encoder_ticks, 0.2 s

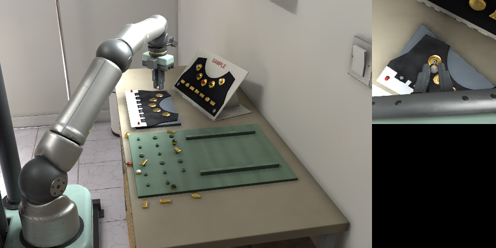R joints -45 47 25 52 -18 84 20, 405 549 58, 0 0 -100, 71 -71 0, 14. Torso joints 320. Camera 213 -959 671, 17 87 -45, 98 -19 0
1532,2587,2334,2638,1839,3005,2277,14,320

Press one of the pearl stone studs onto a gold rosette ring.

1534,2585,2334,2640,1839,3003,2276,0,320
